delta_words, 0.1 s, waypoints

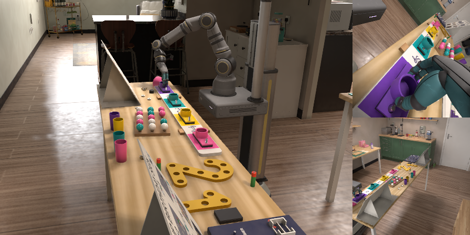R -57 541 1915, -1 100 -1, 25 -1 -97, 42, tips 13 10 104, 19 65 105, 2 66 105. Base. Camera 589, 1 36 93, 100 -2 0

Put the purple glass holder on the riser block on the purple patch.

R right 0 close 15t500503500i499498499m501499499 B500501500
